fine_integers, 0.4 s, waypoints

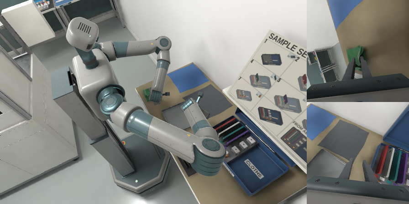R 522 -270 109, 47 18 -86, 35 -94 0, 38. L 335 114 39, 12 70 -71, -12 -70 -71, 20. Base. Camera 135 -803 1078, 12 63 -77, 90 -40 -18
52207,-27009,10885,-28980,-5199,-7791,3761,33468,11360,3916,-23470,1982,-840,1984,0,0,0

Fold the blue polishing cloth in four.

52206,-27008,10878,-28993,-5207,-7789,3761,33198,9075,5994,-23821,2031,-797,2284,-2,-1,0
